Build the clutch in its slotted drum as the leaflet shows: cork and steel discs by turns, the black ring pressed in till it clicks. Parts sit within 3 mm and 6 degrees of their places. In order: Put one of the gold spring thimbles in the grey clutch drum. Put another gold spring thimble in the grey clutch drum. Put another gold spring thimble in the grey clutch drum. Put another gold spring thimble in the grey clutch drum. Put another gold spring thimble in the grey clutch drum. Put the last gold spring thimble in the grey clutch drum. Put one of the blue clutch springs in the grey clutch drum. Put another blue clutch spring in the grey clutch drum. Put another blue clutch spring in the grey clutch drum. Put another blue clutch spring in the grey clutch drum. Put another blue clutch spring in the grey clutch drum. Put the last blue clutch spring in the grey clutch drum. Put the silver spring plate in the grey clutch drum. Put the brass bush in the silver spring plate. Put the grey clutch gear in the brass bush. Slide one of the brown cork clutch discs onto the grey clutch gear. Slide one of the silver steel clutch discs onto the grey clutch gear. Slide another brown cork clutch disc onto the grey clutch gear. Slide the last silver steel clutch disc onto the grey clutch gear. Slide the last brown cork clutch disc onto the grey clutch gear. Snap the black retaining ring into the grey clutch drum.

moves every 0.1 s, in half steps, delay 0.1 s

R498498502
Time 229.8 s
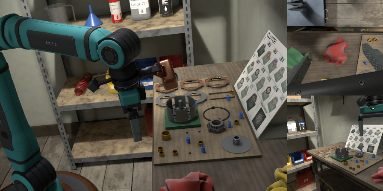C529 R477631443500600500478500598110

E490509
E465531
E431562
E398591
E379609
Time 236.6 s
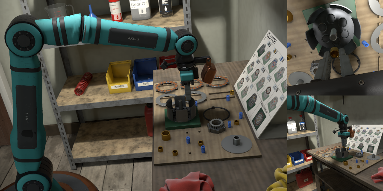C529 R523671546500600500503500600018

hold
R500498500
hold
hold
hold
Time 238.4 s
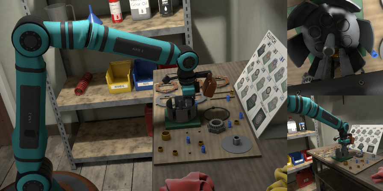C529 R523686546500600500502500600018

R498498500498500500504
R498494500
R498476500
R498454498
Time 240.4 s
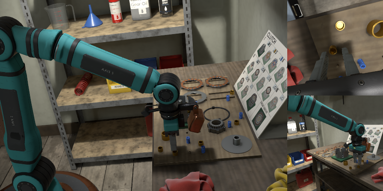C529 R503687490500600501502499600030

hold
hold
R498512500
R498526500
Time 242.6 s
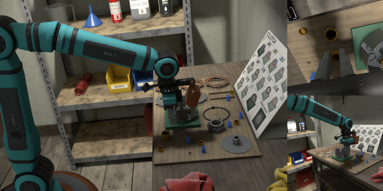C529 R504675523500600499502501600018

R504468630
R504488604
R503506566
R501512534
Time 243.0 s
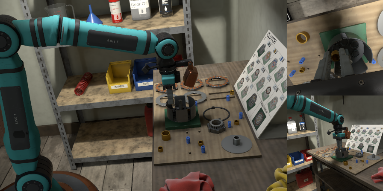C529 R505670543500600499502501600018

R500510512
hold
hold
hold
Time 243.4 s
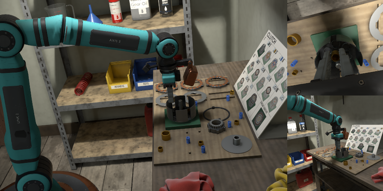C529 R505671546500600500502500600018

R498522500
R496546500
R496562500
R498560500
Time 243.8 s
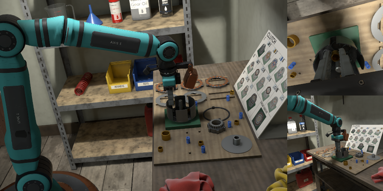C529 R505678546499600500502500600018

R498546500
R498536500
R498526500
R498520498
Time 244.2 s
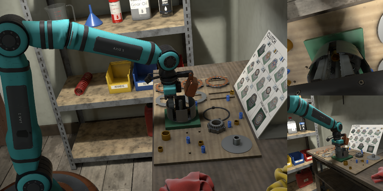C529 R505685546500600500502500600018

hold
hold
R498500500
hold
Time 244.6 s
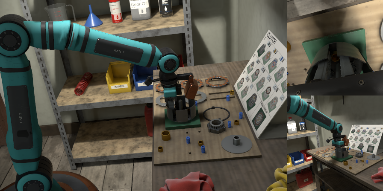C529 R505686546500600500502500600018

hold
R498500500500500500510
R498500500500500500504
R498488500
R498470500
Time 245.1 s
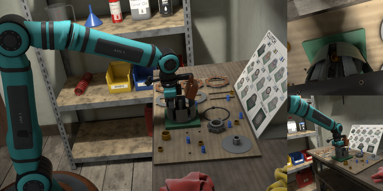C529 R505687546500600500502500600022

R502442494500496500500
R506418484500486500500
R517412458500472500500
R532426426500460500500
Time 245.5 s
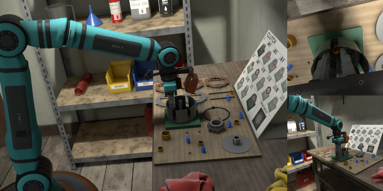C529 R506676544500600500495500600022

R547456398500450500500
R555488381500442500500
R556514376500438500508
R555532376500436500500
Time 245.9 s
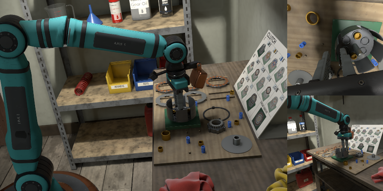C529 R515671526500600500464500593025

R552546381500438500500
R552556385500442500500
R545560399498450499500
R538558418498462499500
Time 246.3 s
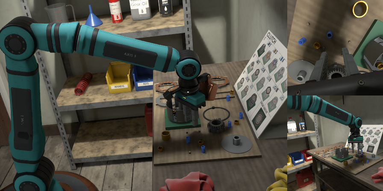C529 R524680507500600501435499576030

R524548444498474499500
R512534470499486499500
R504520487
hold
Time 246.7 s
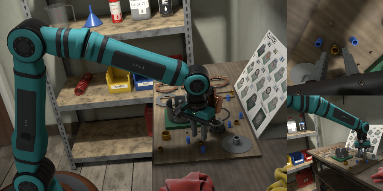C529 R527687499500600500427500568030

hold
hold
hold
R497512500
R497526500
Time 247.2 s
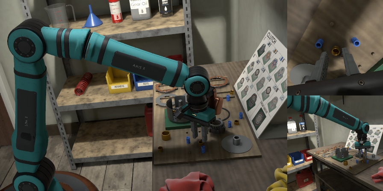C529 R527688499500600500427500568030

R497534500
R499528501
R497516503
R497506503500498500484
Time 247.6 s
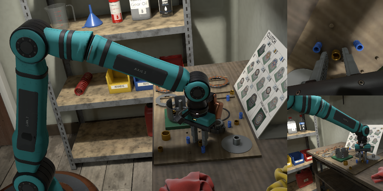C529 R527693499500600500427500568030

hold
hold
R500498500
R499496501
R495480510
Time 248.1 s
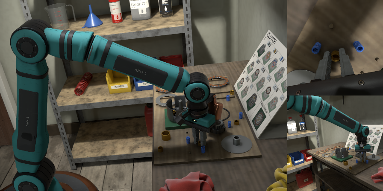C529 R527694499500600500426500567018

R488462522500498500500
R475440550500494500500
R464428576500490500500
R454420602500486500500
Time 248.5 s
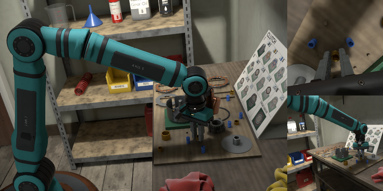C529 R525688504500600500425500566018

R447416617500482500500
R443418625500480500500
R442426627501480502500
R448448615501482502500
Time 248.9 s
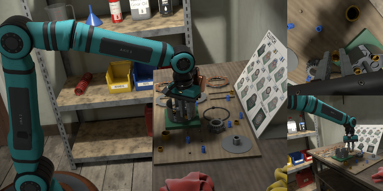C529 R516674523500600499419501558018

R457474596503488501500
R473500561503492501500
R484512531
hold
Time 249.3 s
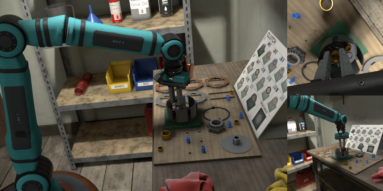C529 R510671538500600500414500552018

hold
hold
R497498499
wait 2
R497524499
R497548499
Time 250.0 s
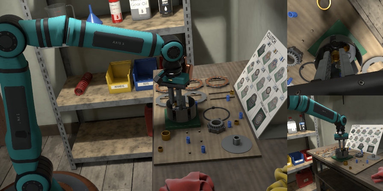C529 R510672538500600500414500552018

R497564499
R500558500
R497546499
R497536499
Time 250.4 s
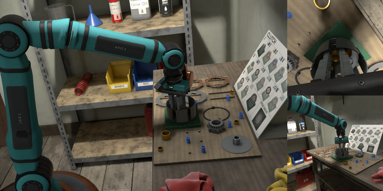C529 R510681538500600500414500552018

R497526499
R499520498
R500510500
hold
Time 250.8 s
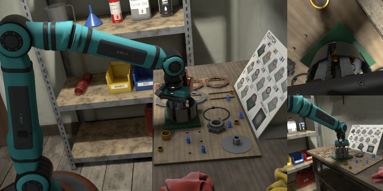C529 R510686538500600500414500552018

hold
hold
R497500499500500500510
R497500499500500500504
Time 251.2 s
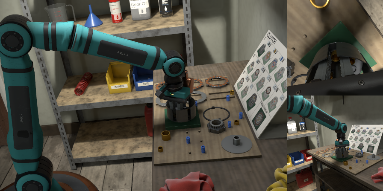C529 R510687538500600500414500552026

R497488499
R498466501
R504436500
R515410498499498498500
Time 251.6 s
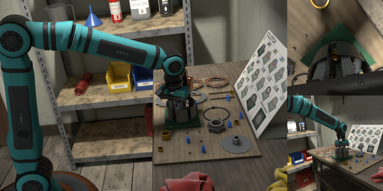C529 R510683538500600500414500552022

R544410492500496500500
R584430485500494500500
R622466479500492500500
R643498475500490500500
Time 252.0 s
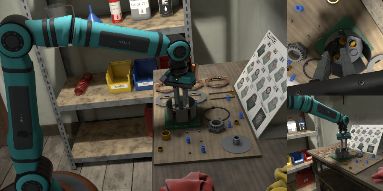C529 R518671537500600500413500550022

R648520474500488500508
R645536473500488500500
R642546473500488500500
R638556476499488498500
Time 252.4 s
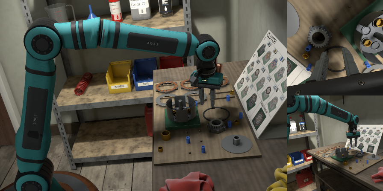C529 R546675532499600500410499543030

R625558478499490498500
R602558482
R569548487499496498500
R539534494
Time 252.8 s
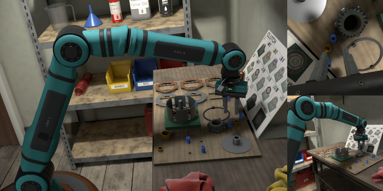C529 R564685529499600500408499539030

R516518497499498498500
hold
hold
hold
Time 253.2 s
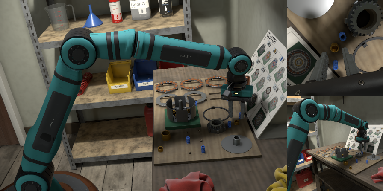C529 R566688528500600500408500538030

R498514501
R498526501
R498534501
R498528501
R497516499
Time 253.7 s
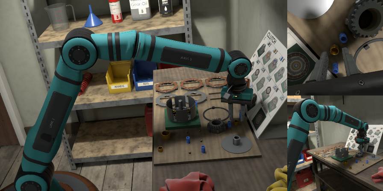C529 R567692528500600500408500538030

R497508499500500500484
hold
hold
hold
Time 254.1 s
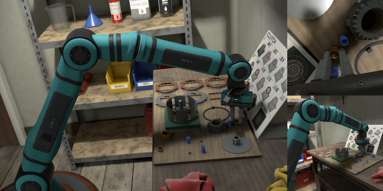C529 R566694528500600500408500538018

R498494501
R493480505
R482462510
R456442525500504500500
R427432539500506500500
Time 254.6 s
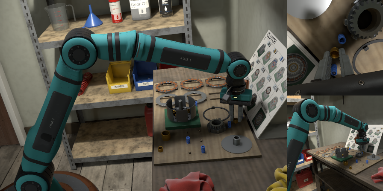C529 R565691529500600500408500538018

R401426553500508500500
R387426560500510500500
R377430563500512500500
R375434567500514500500
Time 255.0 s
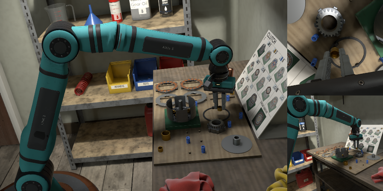C529 R547678539500600500410500544018

R371442569500512500500
R373450567501512502500
R387472561501508502500
R409492546501508502500
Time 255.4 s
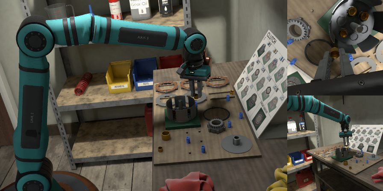C529 R526669550500600499413501550018

R444510530
R470514515
R489510504
hold
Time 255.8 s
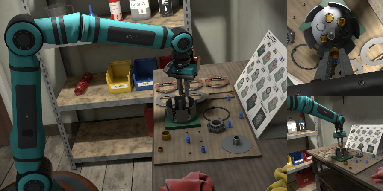C529 R519671554500600500414500551018

hold
hold
R499524498
R499548498
R499564498
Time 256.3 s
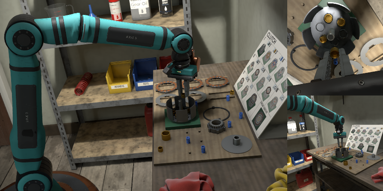C529 R519673554500600500414500551018

R497560499
R497546499
R497534499
R499526498
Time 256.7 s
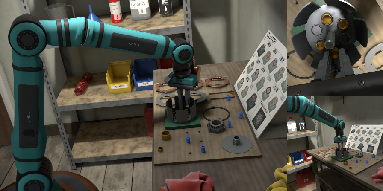C529 R519683554500600500414500551018

R497520499
hold
hold
hold
